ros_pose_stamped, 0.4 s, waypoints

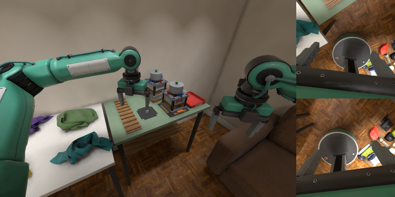R 463 -191 302, 0 0 -100, 0 -100 0, 110. L 512 184 304, 0 0 -100, 0 -100 0, 110. Base. Head 14 33. Camera 141 22 601, 81 21 -55, 25 -97 0
right_pose: {position: {x: 0.4632, y: -0.1909, z: 0.3017}, orientation: {x: -1.000, y: 0.000, z: 0.001, w: 0.000}}
right_gripper: {position: 0.1100}
left_pose: {position: {x: 0.5120, y: 0.1839, z: 0.3043}, orientation: {x: 1.000, y: 0.000, z: -0.001, w: 0.000}}
left_gripper: {position: 0.1100}
base: {forward: 0.0000, left: 0.0000, turn_left: 0.000}
head: {pan: 0.253, tilt: 0.573}

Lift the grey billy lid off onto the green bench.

right_pose: {position: {x: 0.4633, y: -0.1907, z: 0.3019}, orientation: {x: -1.000, y: 0.000, z: 0.001, w: 0.000}}
left_pose: {position: {x: 0.5122, y: 0.1841, z: 0.3044}, orientation: {x: 1.000, y: 0.000, z: -0.001, w: 0.000}}
base: {forward: 0.0393, left: -0.0122, turn_left: 0.056}
